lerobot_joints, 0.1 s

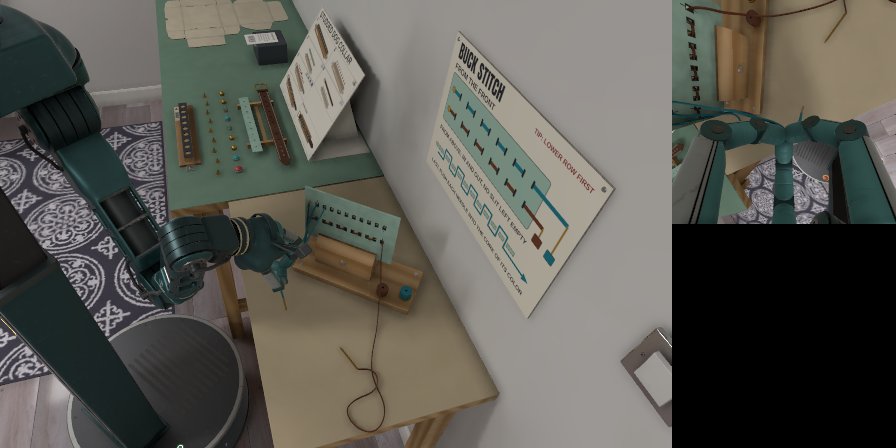R joints 97 32 124 72 -111 153, 189 -389 186, 38 -12 -92, -89 21 -40, 0, tips 0 -7 137, 8 4 139, -6 3 139. Torso joints 579. Base. Camera -194 -753 889, 56 37 -74, 59 -81 4
{"j1.pos": 96.8, "j2.pos": 32.4, "j3.pos": 124.0, "j4.pos": 71.7, "j5.pos": -111.3, "j6.pos": 153.2, "grip.pos": 0, "thumb_x.pos": 0.0, "thumb_y.pos": -7.3, "thumb_z.pos": 137.4, "index_x.pos": 7.8, "index_y.pos": 4.5, "index_z.pos": 139.1, "middle_x.pos": -5.7, "middle_y.pos": 3.3, "middle_z.pos": 138.7, "t1.pos": 578.9, "forward.pos": 0.0, "left.pos": 0.0, "turn_left.pos": 0.0}

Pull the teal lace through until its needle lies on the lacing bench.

{"j1.pos": 96.4, "j2.pos": 30.7, "j3.pos": 122.9, "j4.pos": 70.4, "j5.pos": -110.2, "j6.pos": 150.4, "grip.pos": 0, "thumb_x.pos": 0.0, "thumb_y.pos": -2.1, "thumb_z.pos": 134.5, "index_x.pos": -0.6, "index_y.pos": 0.3, "index_z.pos": 132.4, "middle_x.pos": 1.3, "middle_y.pos": -0.7, "middle_z.pos": 132.4, "t1.pos": 578.9, "forward.pos": 0.1, "left.pos": 0.0, "turn_left.pos": 0.0}
